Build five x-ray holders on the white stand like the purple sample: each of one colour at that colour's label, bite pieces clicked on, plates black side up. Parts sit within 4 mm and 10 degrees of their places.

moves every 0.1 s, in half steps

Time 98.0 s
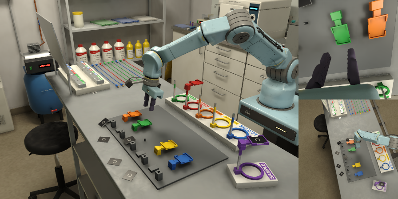C526 R495633500481598490451500587036e580547488

R410566447
R440550463496500505500
R465532479
R486512491
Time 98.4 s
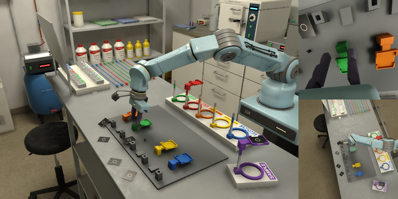C526 R484642493479597488451500587036e570563487

hold
hold
hold
R500514500
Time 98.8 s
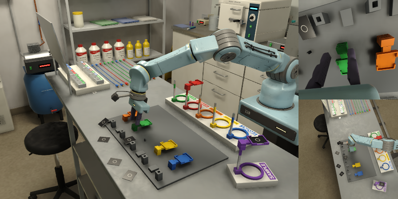C526 R484643493479597488451500587036e570563487

R501526498
R501528498
R501522498
R503520499
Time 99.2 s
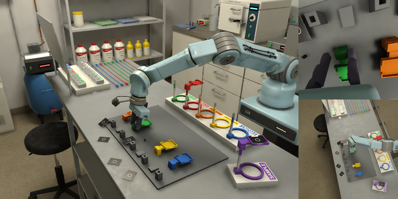C526 R484648493479597488451500587036e569566487

R501516498
R501508498
R500502500
hold
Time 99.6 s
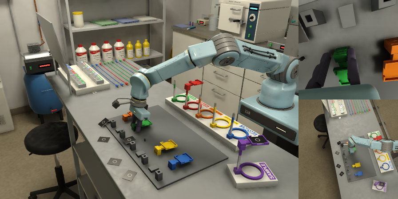C526 R484650492479597488451500587036e569567487

R500500500500500500464
hold
hold
hold
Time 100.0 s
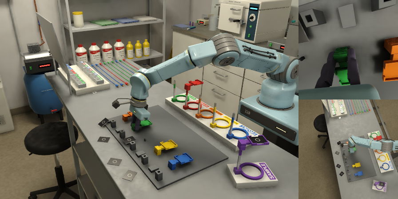C526 R484650492479597488451500587023e569567487

hold
hold
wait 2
R500484500
R501462503
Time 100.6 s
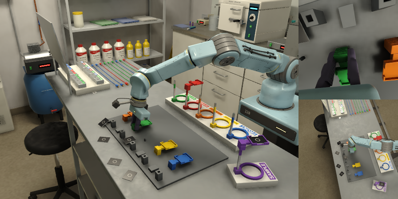C526 R484650492479597488451500587023e569567487

R507432510
R515408520501500498500
R537392544
R558390569504500497500
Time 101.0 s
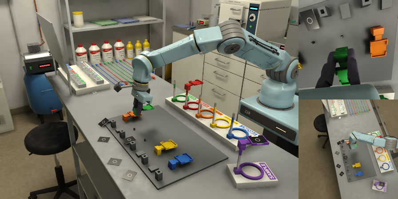C526 R488630497479597488451500587023e575553489

R576402588504500495500
R586426600503498493500
R588458605503500493500
R590482609503500493500
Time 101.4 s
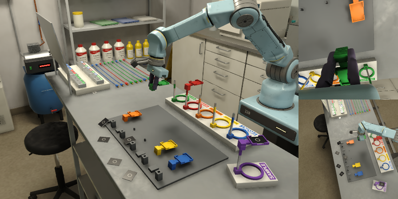C526 R506614518482598491451499587023e587533497

R589496606503500493500
R588500605503500493500
R578500594503500495500
R563502574503500495500
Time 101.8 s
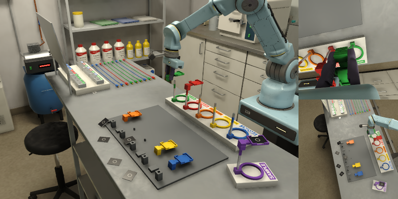C526 R525613540486599492450500587023e593523507

R541502548
R523502526
hold
R501500503
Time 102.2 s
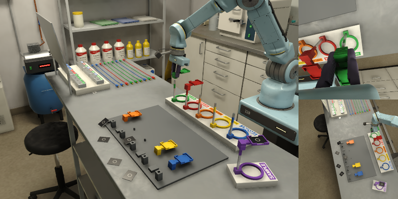C526 R531614547488599493450500587023e595521511

hold
R500500500
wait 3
R501500498
hold
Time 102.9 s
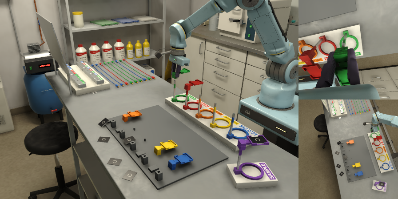C526 R531614547488599493450500587023e595521511

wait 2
R500502500
R500508500
R500512500
R500510500
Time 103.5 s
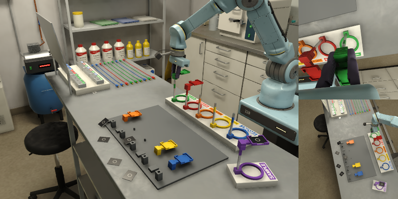C526 R531615546488599493450500587023e594521510

R500510500
R500512500
R500512500
R499512502
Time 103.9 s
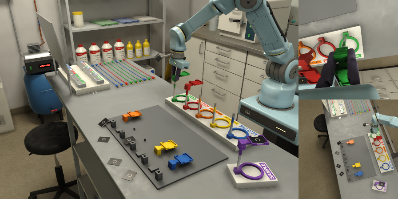C526 R531617546488599493450500587023e593522510

R499512502
R499512502
R499510502
R499510502
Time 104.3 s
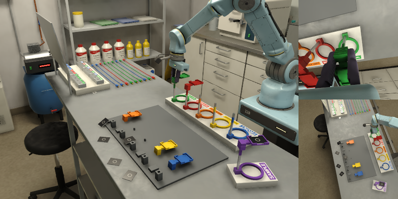C526 R531620547488599493450500587023e591523511

R500512500
R500516500
R501518498
hold
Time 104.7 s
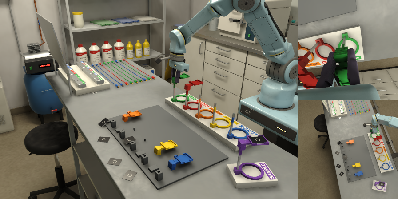C526 R531620547488599492450501587023e591523511

R498500499
hold
hold
hold
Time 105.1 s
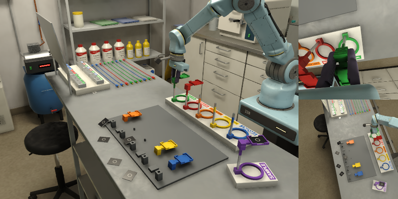C526 R531620547489599493450501587023e591523511

hold
hold
R498502499502500501510
R498502499502500501508
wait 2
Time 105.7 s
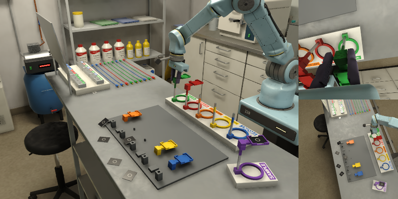C526 R531620547488599494450500587031e591524510

hold
hold
R499482502
R498468504500500500505
R494462499
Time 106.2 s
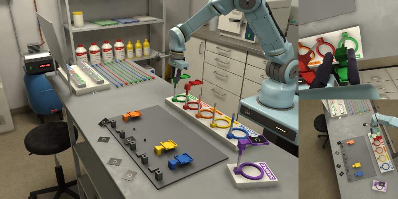C526 R530618547488599494450500587031e593522511

R486468493499500502500
R462482478
R435498461498500504500
R407520443496500503500
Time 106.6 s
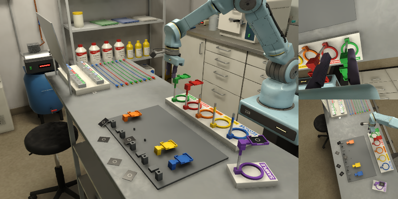C526 R524612544487599493450500587036e591524508

R392534434496500505500
R383552430497500507500
R382566427497500507500
R381574429497500507500
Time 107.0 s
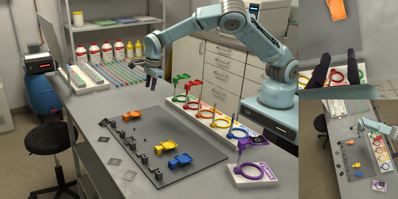C526 R497623528483598490451500587036e576542503

R385574430497500507500
R402572441
R423568453497500505500
R450552470
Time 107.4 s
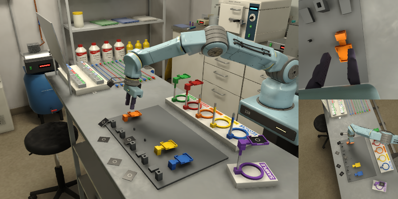C526 R476638515480597489451500587036e562565502

R475532486
R493512497
R497504501499500502500
hold
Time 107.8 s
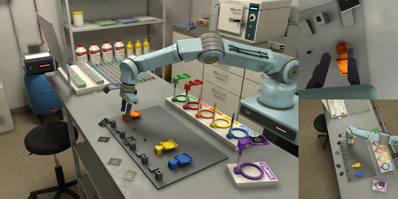C526 R472643513479597489451500587036e560570503

hold
hold
hold
R501512498
R502524496
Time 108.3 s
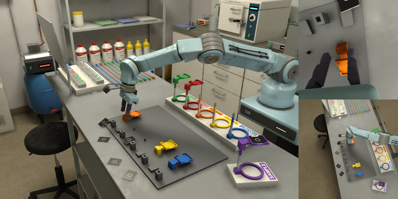C526 R472643513479597488451500587036e560571503

R502528496
R502524496
R501520498
R501518498
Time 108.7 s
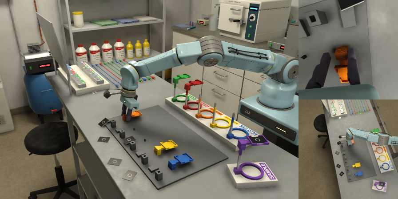C526 R473649512479597488451499587036e560573502

R500510500500500500464
hold
hold
hold
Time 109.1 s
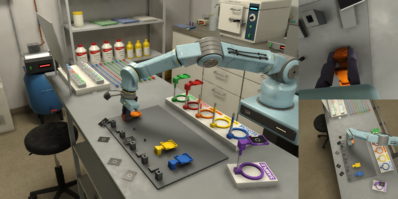C526 R473650512479597489451499587023e559574502

hold
hold
hold
hold
R500484500
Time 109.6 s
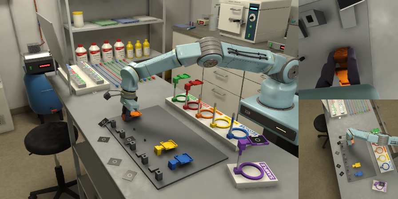C526 R473650512479597488451499587023e559574502

R503462499
R512430499
R527408499
R557392496501500498500
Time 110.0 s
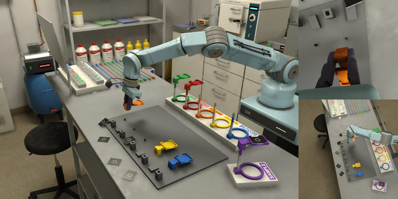C526 R477633512478597488451499587023e563564501

R588392495503500495500
R613404494503500495500
R625426492503500495500
R634456492503500493500
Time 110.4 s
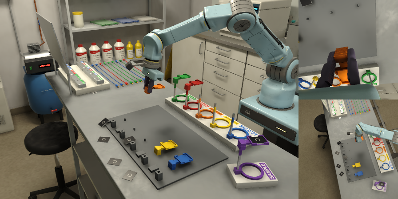C526 R502614510481598490450500587023e583538495

R637482491503500493500
R638496492503500493500
R640500493505500494500
R638500492505500494500
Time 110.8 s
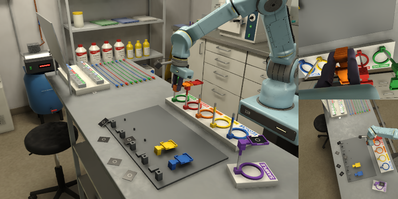C526 R532613508485599492450499587023e604522492

R630502490
R606502495503500495500
R577502496
R541502497
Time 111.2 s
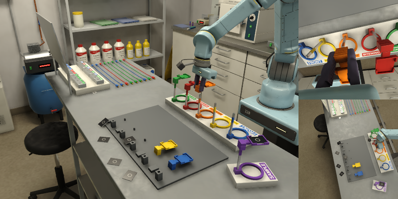C526 R553614507488599493450500587023e621513495

R518500500
hold
hold
hold
R500504500501500498500
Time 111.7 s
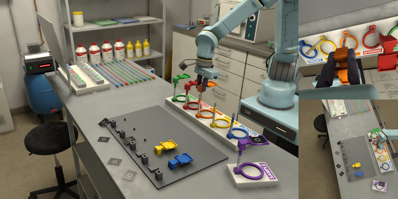C526 R554614507488599493450500587023e622512495

R500510500502500496500
R498512499
R498512499
R500512500
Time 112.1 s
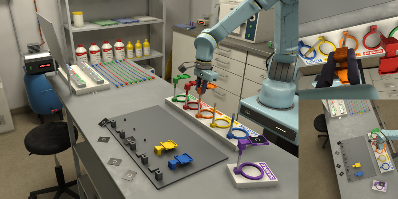C526 R553616507489599494450500587023e620514494

R500512500
R500510500
R500510500
R502512501
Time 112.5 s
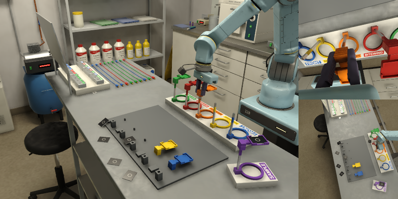C526 R553619507489599494450500587023e619515493

R499512502
R499510502
R500510500
R500514500
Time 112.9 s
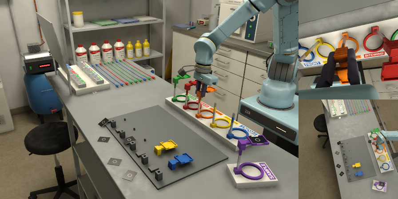C526 R554620507489599493450500587023e618515493

R500518500
R498500499500500500500
hold
R498500499502500501500
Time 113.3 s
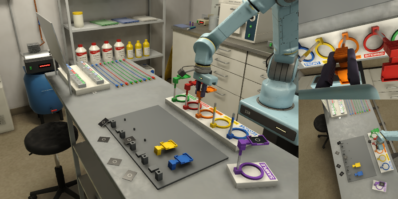C526 R553620507490599494450501587023e617515493

hold
hold
R498500499
R498500499499500502510
R498500499501500503508
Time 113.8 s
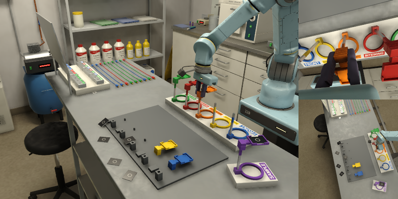C526 R554620507490599494450500587023e617515493

R500500500
hold
hold
hold
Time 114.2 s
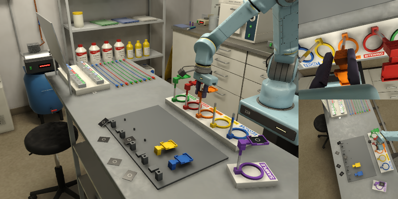C526 R553620507489599495450499587031e618515492

R499484502
R498468504500500500505
R496464498
R488470488
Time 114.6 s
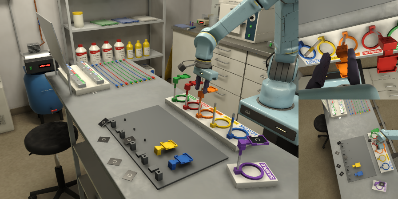C526 R553614507489599494450499587036e621514494

R470482466499500502500
R450498441
R431518417498500504500
R416534401496500505500
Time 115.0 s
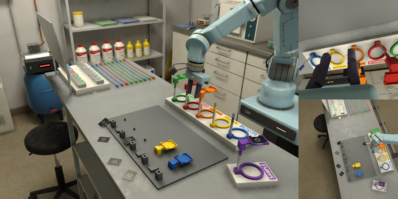C526 R540615492487599493450499587036e617519486

R413552398495500506500
R412566395497500507500
R411574394497500507500
R412576395495500506500
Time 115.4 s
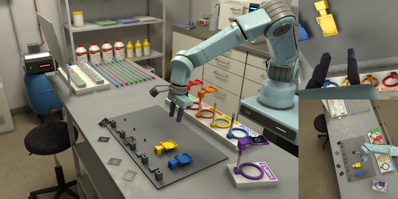C526 R523627472483598492451499587036e603538472

R419572405495500506500
R431566417495498506500
R450550441
R471530467498500504500
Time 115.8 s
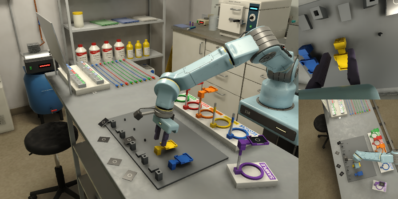C526 R507641454480597489450500587036e593557465

R487514485
hold
hold
hold
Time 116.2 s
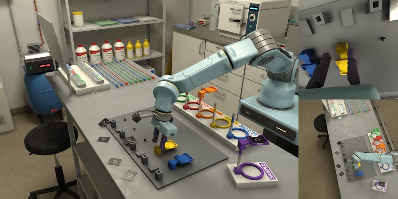C526 R506643453479597489450499587036e592560464

R500512500
R501522498499500502500
R501526498
R501524498501500503500
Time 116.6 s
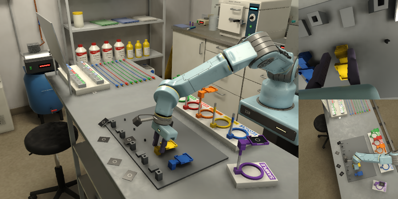C526 R506647453478597488450499587036e591561463

R501520498
R501516498
hold
hold
